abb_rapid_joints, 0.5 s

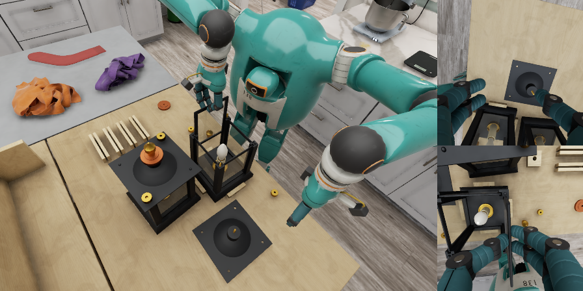R joints 129 48 -91 93 -56 92 -3, 410 -63 297, -5 -9 -100, -32 -94 10, 0, tips 0 -9 145, 12 7 146, -12 6 147. L joints 108 65 -81 75 -73 98 22, 537 280 266, 0 0 -100, 98 -20 0, 64, tips 0 42 146, 12 -40 147, -12 -40 147. Torso joints 479. Base. Camera 827 197 770, -53 -27 -80, -53 85 7
T_ROB_R: MoveAbsJ [129.2,47.7,-91.4,93.2,-55.7,92.1,-2.5], vmax, fine, tool0;
T_ROB_R: g_MoveTo 0.0;
T_ROB_R: Set_thumb [0.0,-8.5,144.8];
T_ROB_R: Set_index [11.5,6.8,146.4];
T_ROB_R: Set_middle [-11.5,6.4,146.9];
T_ROB_L: MoveAbsJ [108.2,64.7,-80.8,74.6,-73.4,98.2,22.1], vmax, fine, tool0;
T_ROB_L: g_MoveTo 64.4;
T_ROB_L: Set_thumb [0.0,41.7,145.7];
T_ROB_L: Set_index [11.5,-39.8,146.8];
T_ROB_L: Set_middle [-11.5,-39.8,146.8];
Set_torso [479.3];
Set_base [0.0,0.0,0.0];

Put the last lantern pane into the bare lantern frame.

T_ROB_R: MoveAbsJ [122.3,46.9,-94.3,100.6,-63.1,82.6,2.0], vmax, fine, tool0;
T_ROB_R: g_MoveTo 0.6;
T_ROB_R: Set_thumb [0.0,10.9,134.3];
T_ROB_R: Set_index [11.5,-8.8,138.9];
T_ROB_R: Set_middle [-11.5,-11.4,137.9];
T_ROB_L: MoveAbsJ [108.4,64.8,-80.7,74.8,-73.4,98.3,22.1], vmax, fine, tool0;
T_ROB_L: g_MoveTo 64.5;
T_ROB_L: Set_thumb [0.0,41.4,145.7];
T_ROB_L: Set_index [11.5,-40.0,146.9];
T_ROB_L: Set_middle [-11.5,-40.0,146.9];
